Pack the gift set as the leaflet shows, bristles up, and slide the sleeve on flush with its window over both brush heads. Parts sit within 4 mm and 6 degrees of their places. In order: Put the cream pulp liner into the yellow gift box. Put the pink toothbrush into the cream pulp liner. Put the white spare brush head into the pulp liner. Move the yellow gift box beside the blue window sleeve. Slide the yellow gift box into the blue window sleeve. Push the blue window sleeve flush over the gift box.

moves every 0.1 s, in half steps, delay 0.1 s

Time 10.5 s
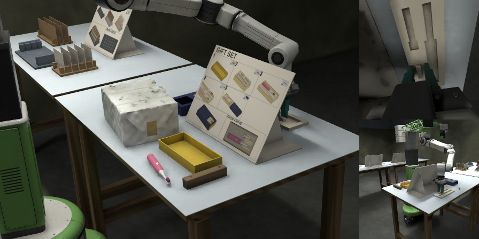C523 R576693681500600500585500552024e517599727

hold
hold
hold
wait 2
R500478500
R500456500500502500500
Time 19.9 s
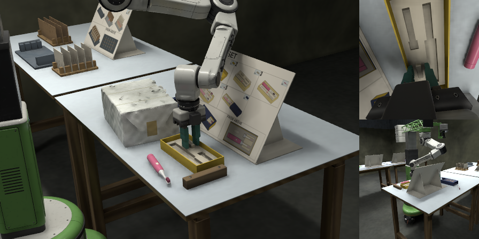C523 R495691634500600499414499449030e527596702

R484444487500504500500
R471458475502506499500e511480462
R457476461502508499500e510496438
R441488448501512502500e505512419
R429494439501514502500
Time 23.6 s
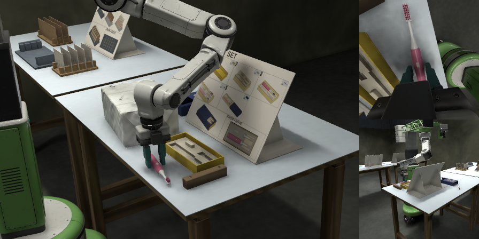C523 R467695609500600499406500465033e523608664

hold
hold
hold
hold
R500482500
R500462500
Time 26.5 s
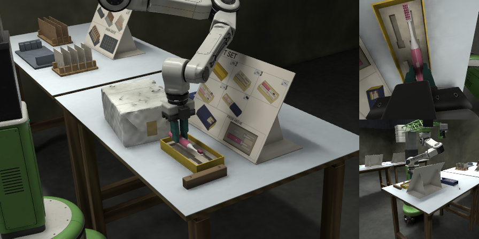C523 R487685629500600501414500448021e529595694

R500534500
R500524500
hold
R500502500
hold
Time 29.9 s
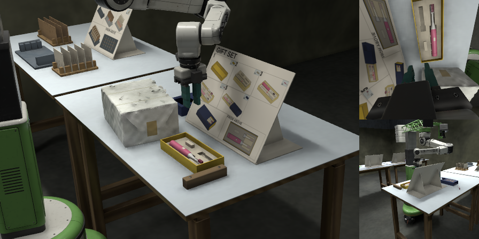C523 R499659647500600500416500445029e519596725

R558428568500484500500
R558426568500482500500e456438570
R557426566502482499500
R557426564502482499500
R557426564500482500500
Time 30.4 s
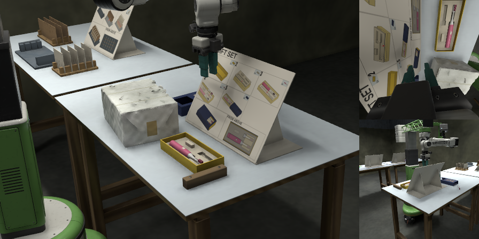C523 R514640665500600500426500433029e508580745

R557426566500482500500
R559430569500482500500
R560438573500482500500e457460534
R564452578500482500500e462488530
R567470584502482499500
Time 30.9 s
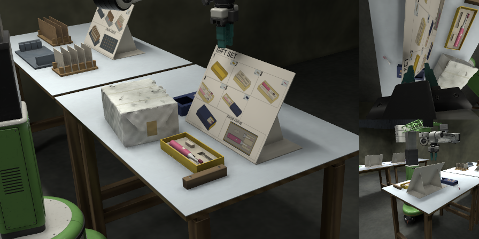C523 R530622683500600500438500422029e496570757

R566496588500482500500
R562520590500482500500
R557542587502482499500
R503498501500500500500
R503500503500500500500
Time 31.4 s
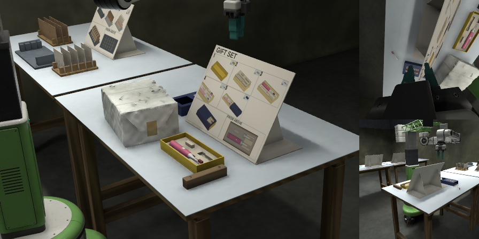C523 R539620695499600499445499417029e491571761

hold
hold
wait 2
R499500496 B500500501
R499500492 B500499503
R501500487500502500500 B500499505
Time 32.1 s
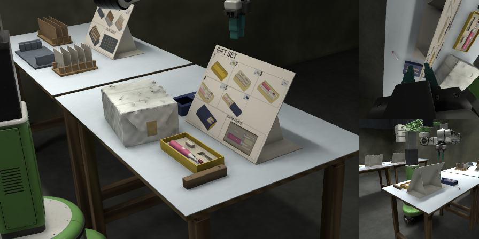C523 R540620696499600499445499417029e491571762

R502500484500504500500 B499499506
R504500483500504500500 B499498508
R504498477500504500500 B500497510
R505500474500504500500 B500497511
R504500473500506500500 B499497512
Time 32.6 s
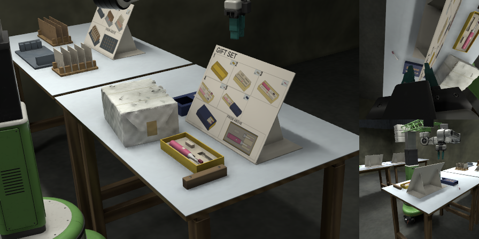C523 R540620695499600499445499417029e491571762

R506500470500506500500 B499497514
R507500467500506500500 B499497515
R508500465500508500500 B499496516
R506498461500508500500e533492479 B499496518
R508498458500508500500 B499495519
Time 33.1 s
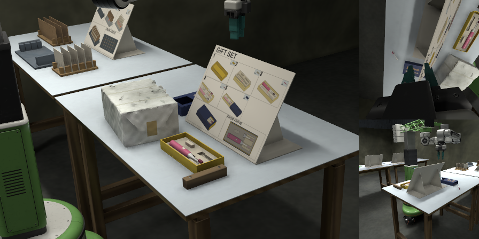C523 R540620695499600500444499417029e493571762

R508498458500508500500 B499495520
R510500453500508500500 B499495521
R510500453499508498500 B499495522
R509500451499510498500 B498495523
R509498451500510500500 B498495523
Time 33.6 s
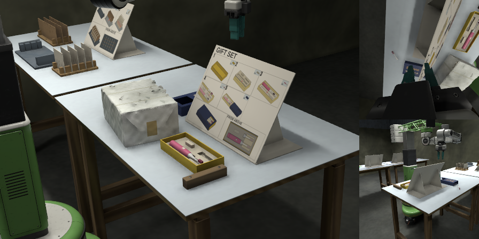C523 R540620695500600500445499417029e493571763

R510498449500510500500e536490467 B499494523
R512500448500510500500 B499494524
R510500447500510500500 B499494524
R508500450500510500500 B498494524
R512500448500510500500 B498495525
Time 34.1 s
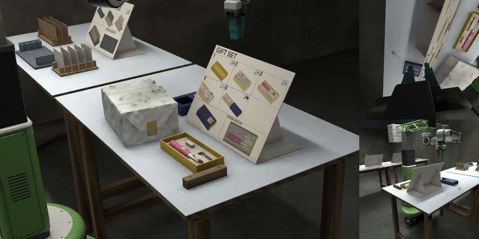C523 R540620695499600500445499417029e494569763

R510498447500510500500 B499495525
R510498449499510498500 B499494524
R510500449499510498500 B499494523
R508498450500510500500e532496466 B498494523
R509500451498510501500e530490467 B498495523
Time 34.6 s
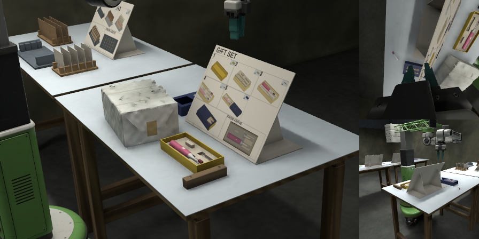C523 R540620695500600500444500417029e494570763

R509500451500510500500e530496467 B499495522
R509500456500508500500e527500470 B499495521
R511500455500508500500 B499495521
R508498458500508500500 B499495520
R509498462500508500500 B499496518
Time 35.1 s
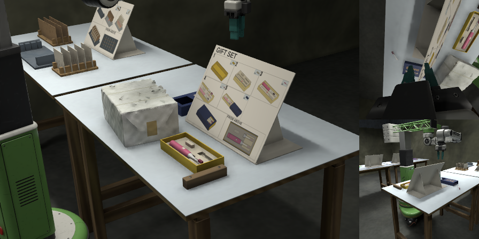C523 R540620695499600500445499417029e494569763

R507500463500508500500 B499496517
R506500466500508500500 B499496516
R506500470500506500500 B499496514
R504498473499504498500 B499497513
R505498474499504498500 B499498512
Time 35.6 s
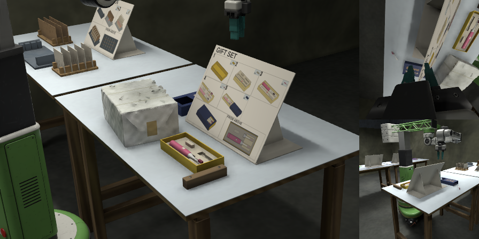C523 R540620695499600500444499417029e494569762

R505500479500504500500 B500498510
R504500481500504500500 B500498508
R503500486500504500500 B499498507
R501498487 B499499506
B500499504
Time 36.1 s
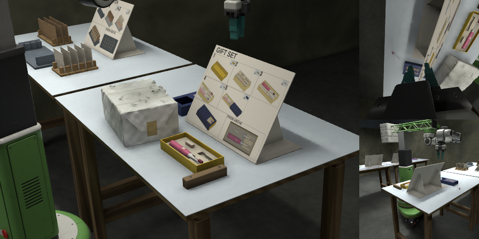C523 R540620695499600500444499417029e493569762

R501500497
hold
hold
hold
hold
R508504516500498500500
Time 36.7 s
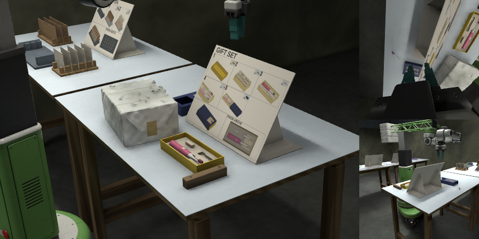C523 R540620695499600500445499417029e493569762

R517510534
R528520556500496500500
R535532568500496500500
R536552572500494500500e481522522
R534572566500492500500
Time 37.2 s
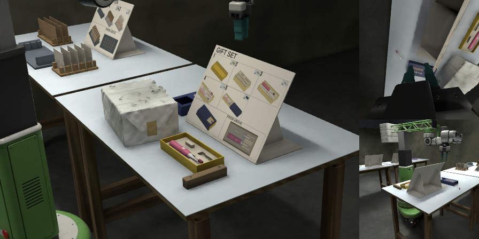C523 R545625705499600500447499415029e490572766

R527588554501492497500
R524596545501494497500
R522598541502494499500
R524598545500494500500e493550498
R525596548499494498500e493544498
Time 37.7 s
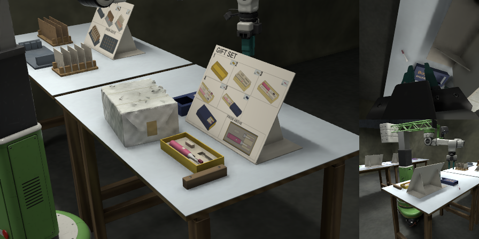C523 R553647719499600500452500412029e487585768

R526592550501494497500e497544493
R527584548502494499500e499544487
R526576546502494499500e501540485
R522562541e501532487
R517548534499498498500e503520490
